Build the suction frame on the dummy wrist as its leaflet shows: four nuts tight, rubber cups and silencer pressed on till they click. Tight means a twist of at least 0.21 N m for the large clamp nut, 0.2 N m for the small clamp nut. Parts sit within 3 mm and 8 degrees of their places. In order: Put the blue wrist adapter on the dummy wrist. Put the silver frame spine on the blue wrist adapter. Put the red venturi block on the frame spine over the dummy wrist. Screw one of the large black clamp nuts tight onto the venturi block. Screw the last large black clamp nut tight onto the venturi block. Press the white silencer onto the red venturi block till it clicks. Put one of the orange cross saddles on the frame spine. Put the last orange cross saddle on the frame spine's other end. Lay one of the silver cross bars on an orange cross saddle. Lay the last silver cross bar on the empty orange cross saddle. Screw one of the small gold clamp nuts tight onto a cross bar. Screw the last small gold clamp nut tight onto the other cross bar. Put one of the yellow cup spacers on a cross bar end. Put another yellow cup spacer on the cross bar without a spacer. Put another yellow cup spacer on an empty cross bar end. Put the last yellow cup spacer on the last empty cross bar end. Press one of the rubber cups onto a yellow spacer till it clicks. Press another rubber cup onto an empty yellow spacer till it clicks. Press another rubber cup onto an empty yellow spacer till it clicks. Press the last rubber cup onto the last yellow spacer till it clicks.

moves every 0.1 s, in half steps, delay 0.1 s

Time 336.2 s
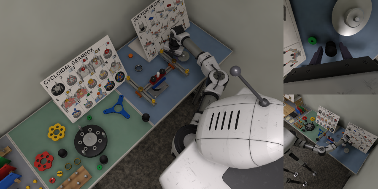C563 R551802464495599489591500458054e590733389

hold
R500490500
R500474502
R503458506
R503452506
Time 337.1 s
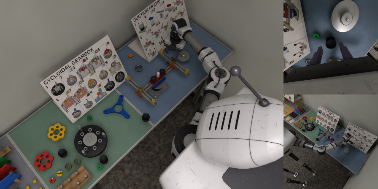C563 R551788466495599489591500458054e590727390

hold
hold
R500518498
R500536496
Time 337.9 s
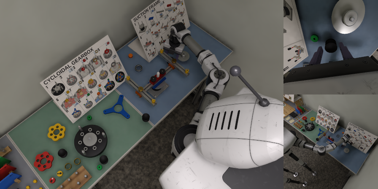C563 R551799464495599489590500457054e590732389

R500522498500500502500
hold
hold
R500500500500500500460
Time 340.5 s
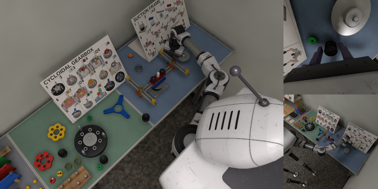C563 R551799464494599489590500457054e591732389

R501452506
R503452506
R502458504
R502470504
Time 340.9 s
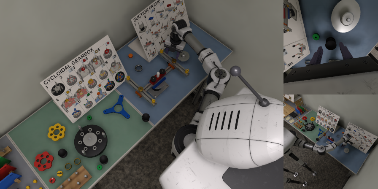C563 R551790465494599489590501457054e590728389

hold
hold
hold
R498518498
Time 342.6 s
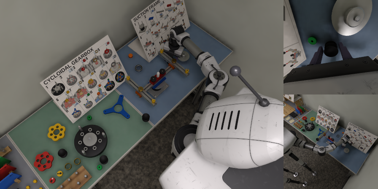C563 R550802464495599489590500457038e590733389

R500500500500500500462
hold
hold
hold
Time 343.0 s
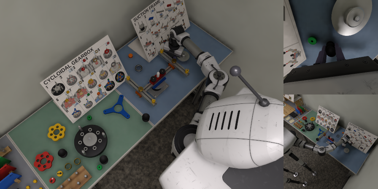C563 R550802464495599489590500457025e590733389

hold
hold
R500474504
R503446506
R505416509
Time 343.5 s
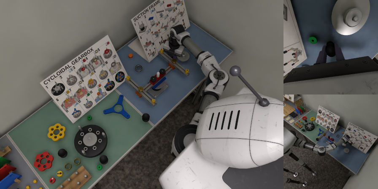C563 R551797465495599489590500457025e590731389

R505402509
R501392510
R497392508
R493392507500504500500
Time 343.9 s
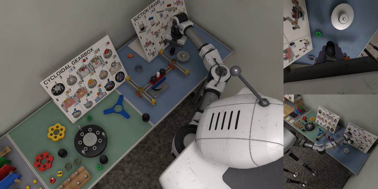C563 R551775467495599489590500457025e588720390

R486394504500506500500
R473398497500508500500
R458406489500512500500
R443430481500516500500
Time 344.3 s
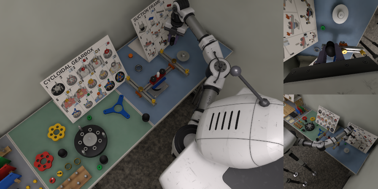C563 R545752466494599490587500450025e584710390

R432460474500518500500
R445502478498514500500
R466532486498510500500
R485548496
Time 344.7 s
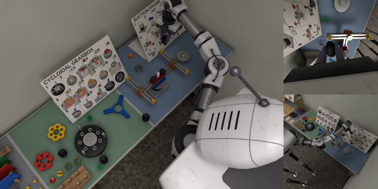C563 R535752462493599490582500443025e582709391

R496546498
R500528500
hold
R500500500
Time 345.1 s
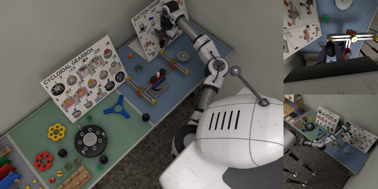C563 R534758462493599490582500442025e583711391

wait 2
R500502498
R500502496
R500504496
R500506498
R500510500
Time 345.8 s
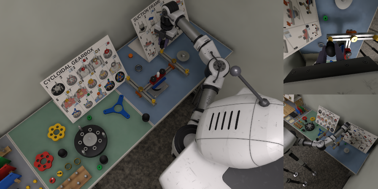C563 R534759461493599490582500443025e584712391

R500514502
R500514500
R502516500
R500520500
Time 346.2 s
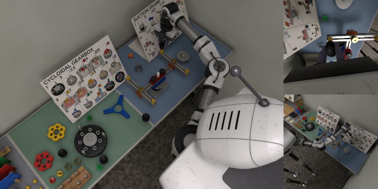C563 R534760462493599490582500442028e584713391

R500526500
hold
hold
hold
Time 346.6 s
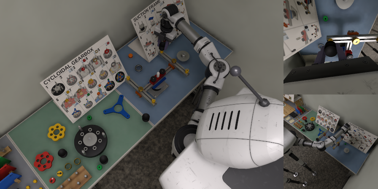C563 R534763462493599490582500442034e585714391

hold
R500512498
R500518498
R500524500
R500528500
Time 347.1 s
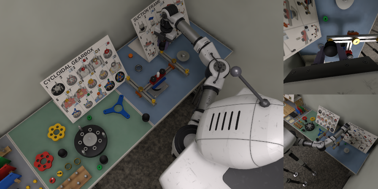C563 R534763462493599491582500443036e584714391

hold
hold
R500518498
R500506498
R500500500
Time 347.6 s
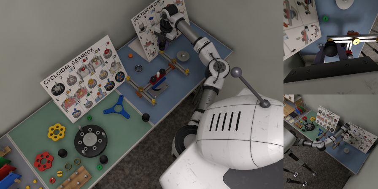C563 R534763462493599491582500443037e585714391

R500494500
hold
hold
R500498500498500500517
R500500500498500500521
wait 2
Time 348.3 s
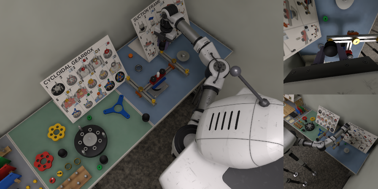C563 R534763462493599490582500443037e585714391

hold
R500502498
hold
hold
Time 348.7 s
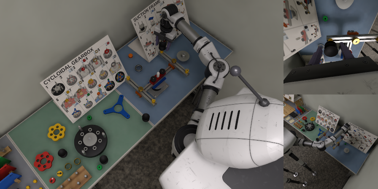C563 R534763461493599490582500443058e584714391

hold
R502472504
R505442505
R500412500502502500500
R492408487502502498496
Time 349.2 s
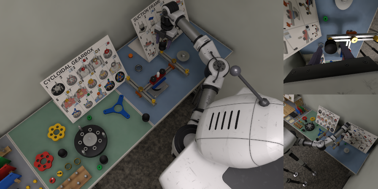C563 R535755462493599490582500442058e583709391

R473430457503506496500
R455466427505508493500
R444492406505510491500
R444502402505510491500
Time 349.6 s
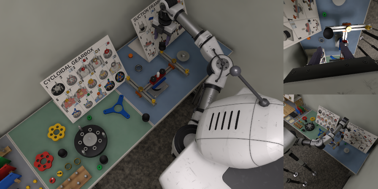C563 R528743452497600493579499439054e587702387

R448510400507512491500
R455516397507512493500
R463522394505512493500
R467524393505510493500
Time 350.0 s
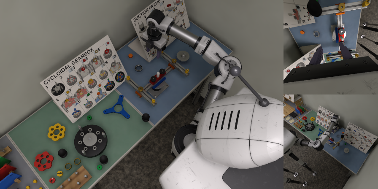C563 R517746428503600499573497432054e591697382

R469528393507510491500
R473532390507510491500e504504500
R477534392507510493500e502510504
R481536394507510495500e496500502
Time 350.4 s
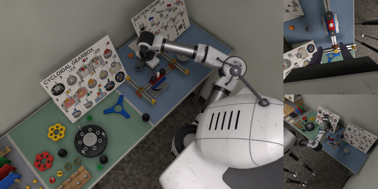C563 R512751409509600504568497427054e593696381

R483536393507512493500e486490504
R483536391507512493500e476512519
R483540395507510493500e467518526
R486546401507508493500e456502523
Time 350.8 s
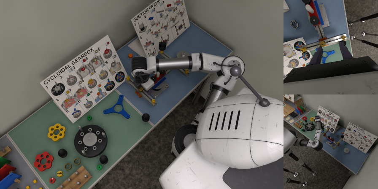C563 R508758387514599510562499422054e588697384

R492556414505508493500
R498564432505508495500
R503568455
R507570475502502500500
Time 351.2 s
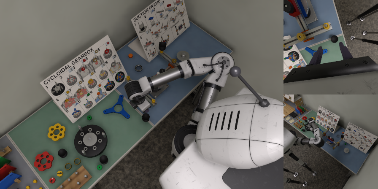C563 R506770371519597514558500418054e579697388

R509572491
R512572499500502500500
R513564505
R511552505500500500500
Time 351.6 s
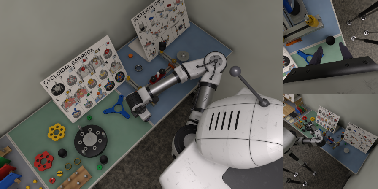C563 R509787369520597514557500418054e578703391

R506530503
hold
R500502500
R500500500
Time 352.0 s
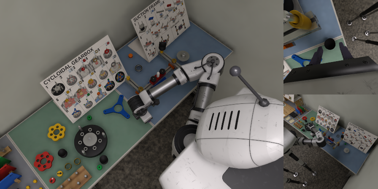C563 R509791369520597514557500418054e578705391

R500504500
R502520504
R503540506
R503550508
R505546507
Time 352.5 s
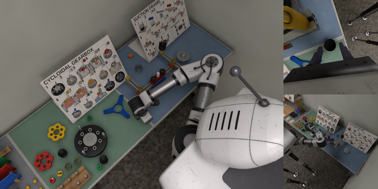C563 R510796370520597514557500418054e577709393

R503528506
hold
hold
R500498500500498500460
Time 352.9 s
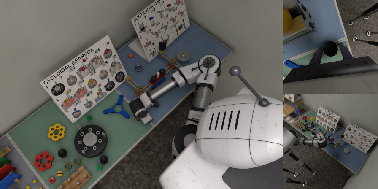C563 R510801371520597514557500418054e577711393

R500500500500500500460
R500500500500500500460
hold
R500500500500500500460
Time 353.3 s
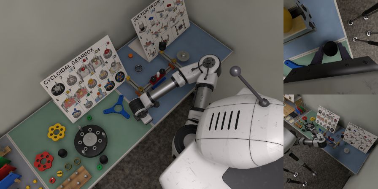C563 R510801371520597514557500418038e577711393

hold
hold
hold
hold
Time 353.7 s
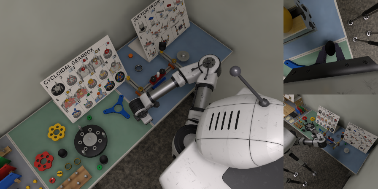C563 R510801371520597514557500418025e577711393

hold
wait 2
R496472497
R489444493
R484416488
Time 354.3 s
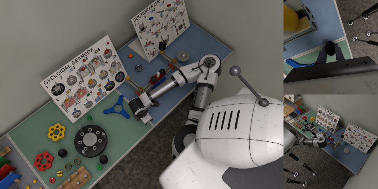C563 R509796371520597514557500418025e577707393

R480402486e499454488
R481392492e500458486
R482390500e505486493
R488392514e513494492
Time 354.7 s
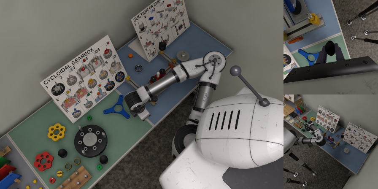C563 R505771369519597514557500418025e577700390

R493396527
R505412554500500498500
R515432577
R531456593e551486470
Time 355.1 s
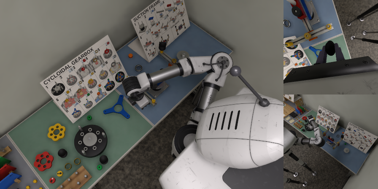C563 R506756379520597513557500418025e583697387

R546474597e558492467
R564484593e564508466
R575490584
R584494576
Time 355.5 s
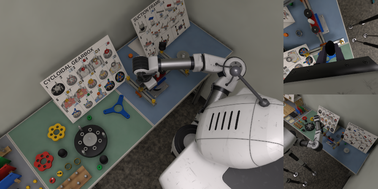C563 R518752397520597513557500418025e596698380

R589494570
R592496563
R596498561
R598500557e552506449
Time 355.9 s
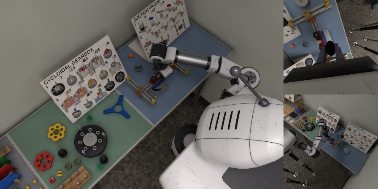C563 R537751411520597513557500418025e609702370

R597500555e548500448
R597500555
R595502553
R584510548
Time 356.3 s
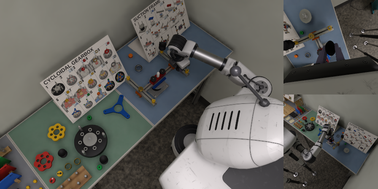C563 R560751423520597513557500418025e618704361

R567520538
R539534521
R515538508
R502528502
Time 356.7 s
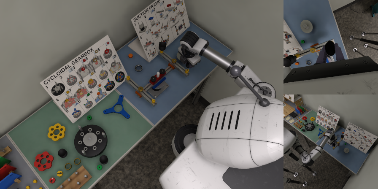C563 R568757427520597513557500418025e621708358

hold
hold
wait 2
R500502500
R498504500
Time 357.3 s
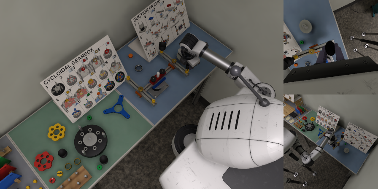C563 R567758427520597514557500418025e621709358

R498510500
R500512500
R500514500
R502514500
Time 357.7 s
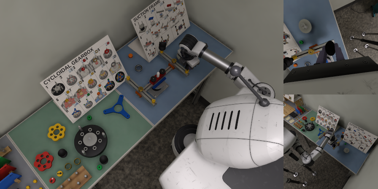C563 R567760427520597514557500418025e621709359

R500520500500500500500
R500524500
hold
hold
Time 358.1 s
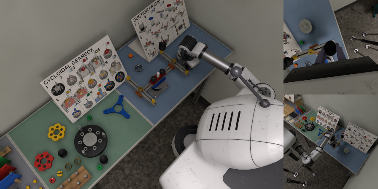C563 R567761427520597515557501418032e622710359

R502508502
hold
hold
R500510500
